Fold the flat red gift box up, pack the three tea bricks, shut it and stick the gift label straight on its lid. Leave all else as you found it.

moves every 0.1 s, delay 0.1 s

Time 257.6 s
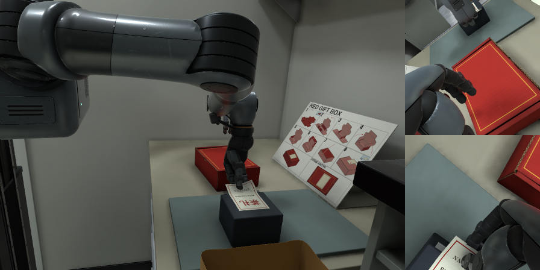C516 R528579409514572432486570570000t516537623i524550624m506552622r487548621e506497345 L524561507495599511466488593080t517501624i528405625m506405625r483405621e437494526

R499488504
R499482506t504525489m500496498
R498474507505500501500
R498467505511500503500t505522490m500493497
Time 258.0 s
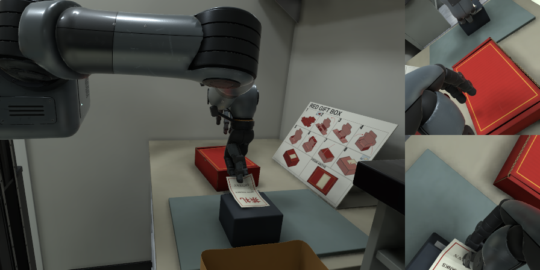C516 R527572411514574434485568572000t516540622i524550624m506553623r487548621e506494344 L524561507495599511466488593080t517501624i528405625m506405625r483405621e437494526

R499462503514500504500e494484474
R500461501515500504500e493484475
R498467509512494503500e496488488
R496479521505484501500
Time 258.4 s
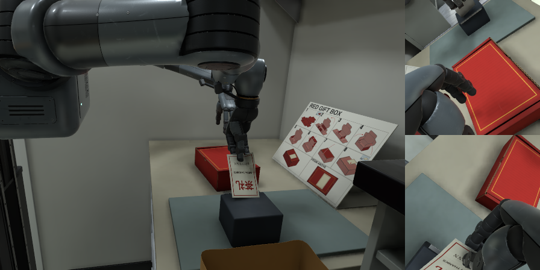C516 R527558413512585449482552583000t516540622i524550624m506553623r487548621e503489336 L524561507495599511466488593080t517501624i528405625m506405625r483405621e437494526

R493489534499474499500
R491495541495468498500
R491499543494465496500
R491501541494464495500
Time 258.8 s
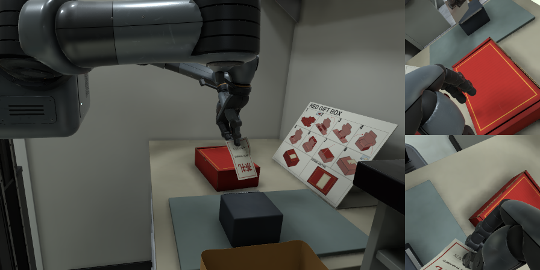C516 R525554428532584456452554569000t516540622i524550624m506553623r487548621e506488346 L524561507495599511466488593080t517501624i528405625m506405625r483405621e437494526

R491502540496464494500e499500545
R491503540497464493500m500492496e496497541
R492504538497465491500
R492506537498466488500
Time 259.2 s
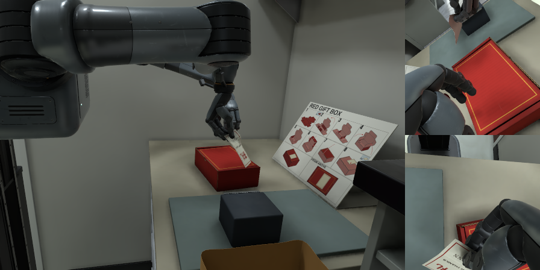C516 R524555446558577475429563532000t516540622i524550624m506553623r487548621e506489366 L524561507495599511466488593080t517501624i528405625m506405625r483405621e437494526

R493508536500468485500
R493509533501469481500
R493509531502470479500
R494510531503470478500
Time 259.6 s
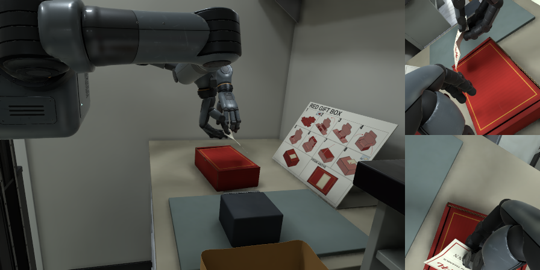C516 R522557463580560506440580498000t516540622i524550624m506553623r487548621e504489378 L524561507495599511466488593080t517501624i528405625m506405625r483405621e437494526

R495508524503477483500
R497504512502488492500
hold
hold
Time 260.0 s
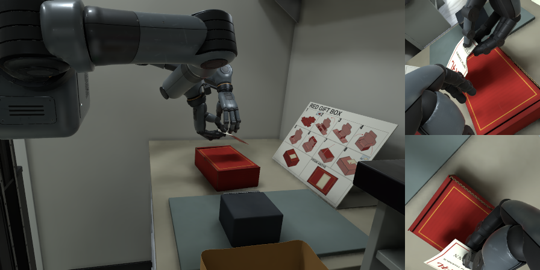C516 R521559472585544530459590485000t516540622i524550624m506553623r487548621e503490382 L524561507495599511466488593080t517501624i528405625m506405625r483405621e437494526

hold
hold
R498512498502502501500
R497523497505504502500e502510497
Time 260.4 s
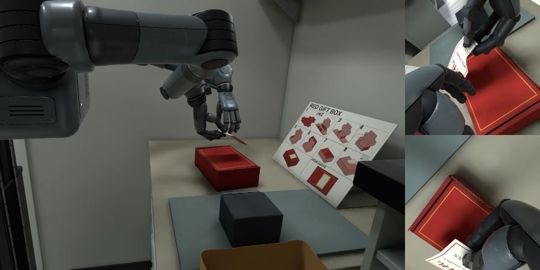C516 R521560472585544530459590486000t516540622i524550624m506553623r487548621e503490382 L524561507495599511466488593080t517501624i528405625m506405625r483405621e437494526

R496527496506504502500
R497524496505503502500t506522491m500492495 L501501497
R496521496503501503500 L506507482
R497516498500500505500 L513513467500501499500
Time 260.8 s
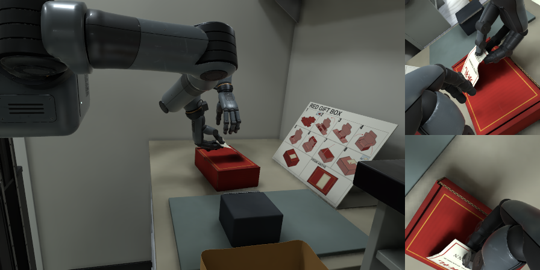C516 R519572470585545528455589495000t517539623i524550624m506552623r487548621e503497381 L525562504495599511466488593080t517501624i528405625m506405625r483405621e438494525

R496513498498499508500 L517517459
R495511497497499511500 L516517460500501499500
R497506498498499508500 L506518472
R499501500499500503500 L496519486
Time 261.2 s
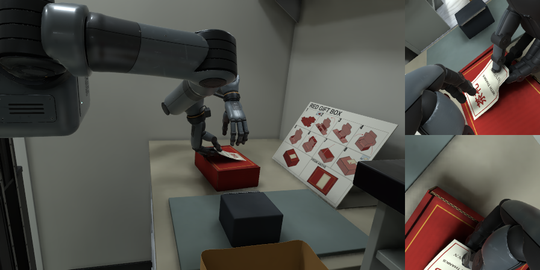C516 R518577469579555528445583492000t517539623i524550624m506552623r487548621e503498380 L530569489496599511468488594080t517501624i528405625m506405625r483405621e444497521

L491520494500500500500
R498500501 L492518496
L495515497
L498512498
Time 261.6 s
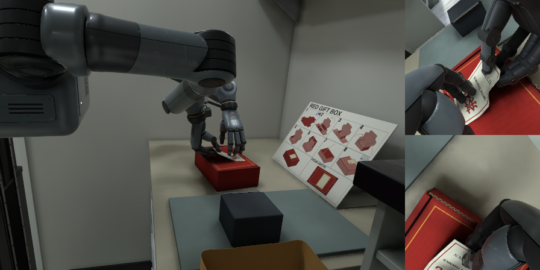C516 R517577469578556527444582492000t517539623i524550624m506552623r487548621e503499380 L527577487496599511467488594079t517501624i528405625m506405625r483405621e444500521

L499512499
L498514500
hold
hold
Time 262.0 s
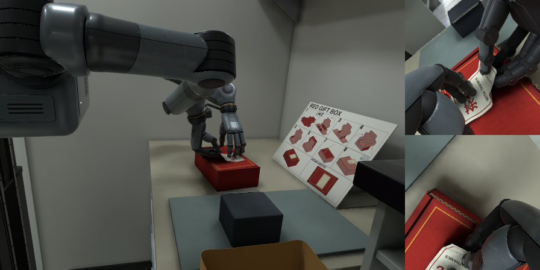C516 R517577469578556527444582492000t517539623i524550624m506553623r487548621e503499380 L527578486497600509467491594079t517501624i528407625m506405625r483405621e443502521

Li500498500
R500496500 L499512501
Li500497500
R500497500
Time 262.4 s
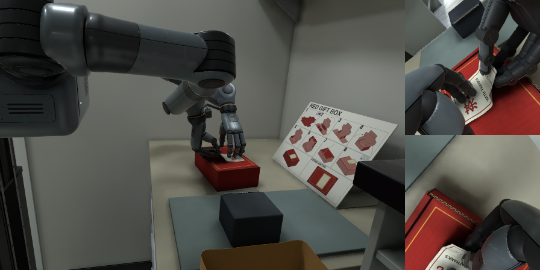C516 R517577469578556527444582492000t517539623i524550624m506553623r487548621e503499380 L527578486497600508467492594079t517501624i528407625m506405625r483405621e443502521

Rt504517493i499487494m500494496 Li500497500
Rt501506498i500496498m500498499 Li500497500
Rt500499500i500501500m500501500r500501500
R499497501i500501500m500501500r500502500 Li500496500
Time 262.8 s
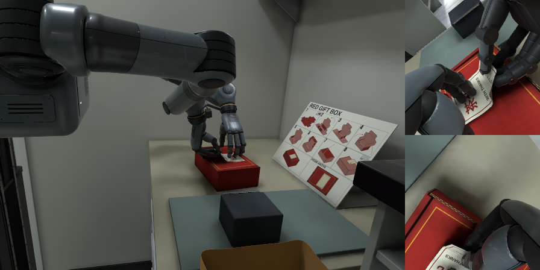C516 R518577469578556527444582492000t517539623i524551625m506554623r487548621e503499380 L528578486497600508467492594079t517501624i528406625m506405625r483405621e443502521

Rt500498500i500501500m500501500r500503500 L498511501
Rt500497500i500500499m500501499r500503500
Rt500494500i501505499m500504499r499507500
Rt500489501i501513499m500509500r499515501
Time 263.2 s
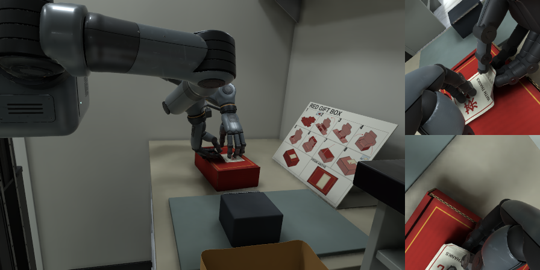C516 R517577469578556527444583492004t517537623i524556625m506558624r487551621e503499380 L528578486498600508467491594079t517501624i528406625m506405624r483405621e443502521

Ri501515499m500511500r499512500 Li500496499
Ri501511499m500512500r499508500
Ri500502500m500509500r500505500
Rm500508500 L498510502i500496499m500499501
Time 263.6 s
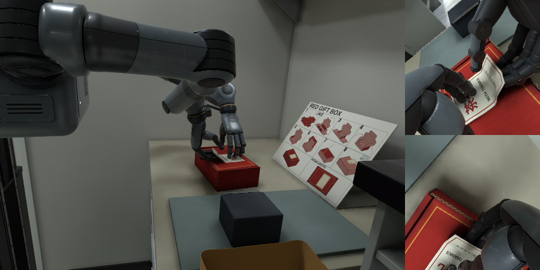C516 R518576469579555527444583492026t517527624i526570624m506568624r486564621e503499380 L528579486498600509467491594079t517501624i528406625m506406624r483405621e443502521

Ri500497501m500507501
hold
R499502501499499500500
R499499501497498500500 Lm500498502
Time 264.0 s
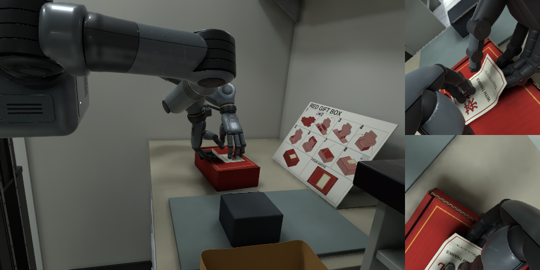C516 R517576469579556527444583492027t517526624i525568625m506570624r486567621e503499380 L528579486498600509467491594080t517501624i528403624m506406624r483405621e443502521

R498496501494497500500m500505502
R498494501493496500500 Li500501500
R496493500493496501500i500497499m500501501
R492494498495498504500m500495500 Li500502501m500497503
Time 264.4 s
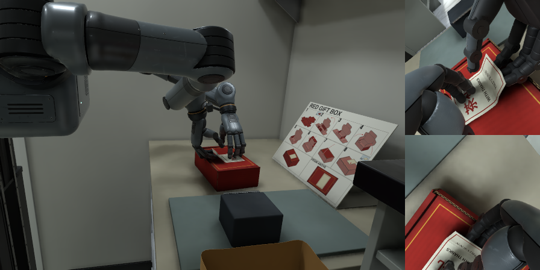C516 R518575469577558527445582484031t517526624i526571626m506575625r486567621e503497382 L528579486498600509467491594080t517501624i528403624m506406624r483405621e443502522

R488496497496499508500i500494498m500493499 Li500502501
R485497495496500509500
R484497495496500509500i499493498m500496499
R483497495496500510500i500494498m500496499
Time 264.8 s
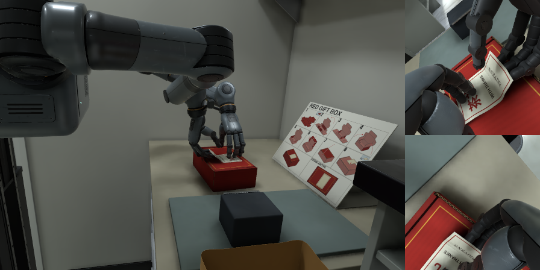C516 R514574468571566524438575479027t517526624i525569625m506569625r486567621e502496383 L527578485498600508468492594080t517501624i528405625m506405625r483405621e443502522

R484497494496500510500
R484499490496500510500i500496498
R486504483496500510500m500499500 Lm500498502
R496514473i500498498m500501500
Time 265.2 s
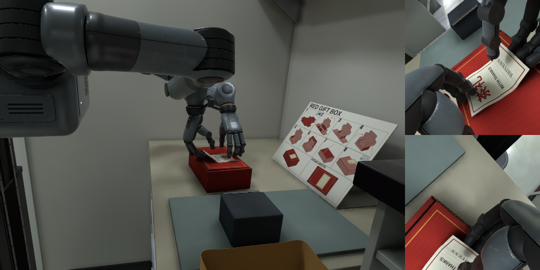C516 R507575464560577521427564475023t517526624i525564623m506566624r486567621e503498380 L527578486499600508468492594081t517501624i528405625m506403625r483405621e443502522

R510522467i500502500e508505475
R522520465i500503501e508501470 Lm500501501e504498498
R528513467i500504502e507500469
R523517476498501501500m500507503e503503481
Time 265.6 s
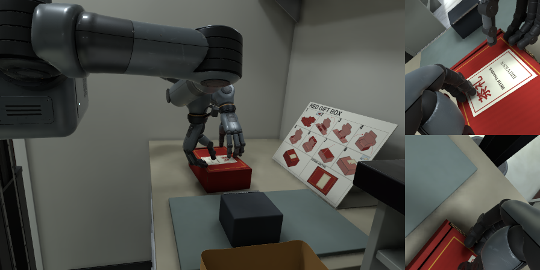C516 R511579450559578522426562475019t517526624i525563623m506560621r486566621e506498368 L527578486499600509467491594081t517501624i528405625m506402625r483405621e443502522

R515521488i501506502m500510504r500503500 Lm500503501
R512526494i501508502m500511505 L501512502m500504501
R512530494i501511503m500513506 Lm500505501
R513530495i501514504m500517507r499507502 Lm500506501
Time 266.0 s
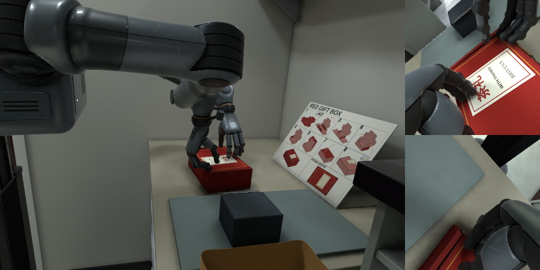C516 R511580449557579522425561476015t517526624i525558622m506556619r486562619e506498366 L527578486500600509466491594081t517501624i528405625m506402625r483405621e444501521

R507503502500500501500t500502500m500517508r499506503 L507505502500500501500m500506501
Ri502518504m500520508r499508503 Lm500506501
R506507502i501515502m500520507 Lm500505501
Rm500517505r500499500
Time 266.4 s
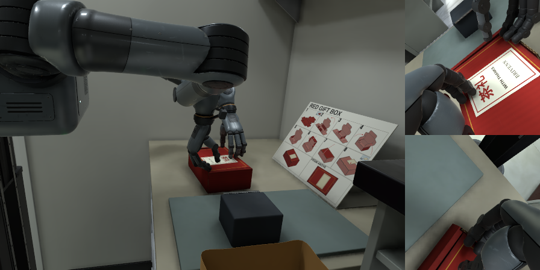C516 R512579449555580523423560477021t517528624i525566625m506564624r486569622e506498365 L529578485500600508466492594078t517501624i528405625m506408625r483405621e444501521

Rm500517505r500497500 L500504504m500501501
R502511501 L500504504m500501500
Ri501509501 L496504503501500502500m500501500
R502514500 L489503501502501504500m500501500
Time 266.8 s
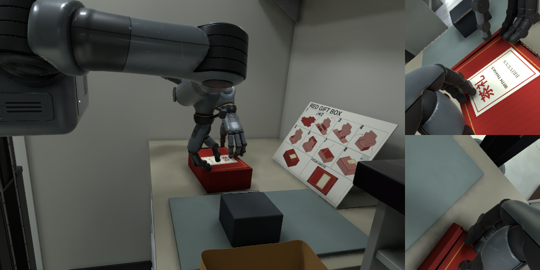C516 R512579449556580523424560476022t517528624i525567625m506565625r486566621e506498365 L528578485500600509466492594079t517501624i528405625m506406625r483405621e444501521

R502516500i501508501 L484505499503502504500
R503517500 L484509498502503504500m500499500
R504518501 L482511495501503504500m500496500
R506518502499501498500m500517504 L476511491m500494500
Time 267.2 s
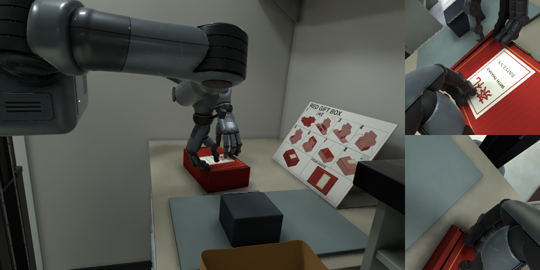C516 R511579449555580523423560476021t517528624i525566625m506564625r486566621e506498365 L524578486499599512466488593076t517501624i528406625m506411625r483405621e441499523

R507518502 L469511487m500491500
L474510493m500494500
Ri501509502 L477510494
Rm500518504 L478509494m500495501
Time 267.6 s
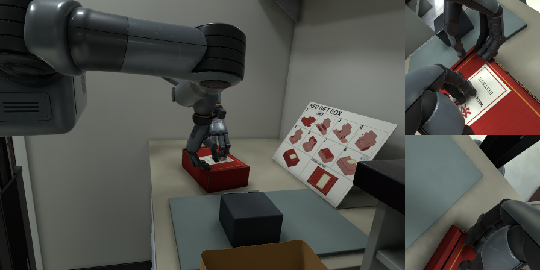C516 R511579449555580523424560475020t517528624i525565625m506564624r486566621e506498365 L512578481498599511468488594079t517501624i528405625m506406624r483405621e435497527

L481509491
Ri501510501m500519504 L489509488
L500509488
L512509493
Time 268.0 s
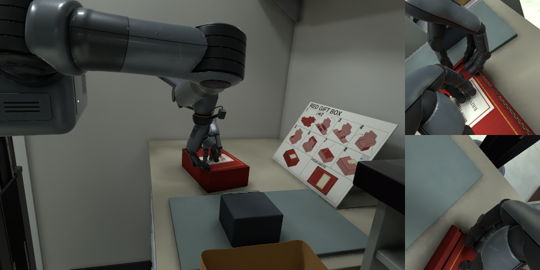C516 R511579449555580523424560475020t517528624i525565625m506563624r486566621e506498365 L505579477498599511468488594079t517501624i528405625m506407624r483405621e430495529

Rm500520505 L520509500
R506517500 L526509507m500492502
Rm500521506 L528509511m500492502
Ri501511502 L529509513m500493502
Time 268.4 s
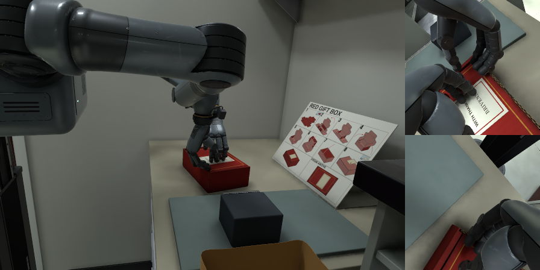C516 R512579449556580524424560476020t517528624i525565624m506563624r486566621e506498365 L512579475497599511470489595079t517501624i528405625m506406624r483405621e436496526

Rm500522506 L526510515
Rm500522505 L521511518
L513511521
Rm500523504 L503511526m500500502
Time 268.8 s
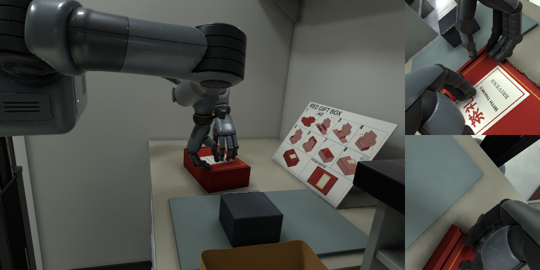C516 R512579449556579524424560476020t517528624i525565625m506563625r486566621e506498365 L521578479497599510470490595083t517501624i528405625m506399624r483405621e441499523

L496511528m500504502
R504518500 L491511526m500510502
L486511519m500514503
Rm500524504 L480511508m500517503
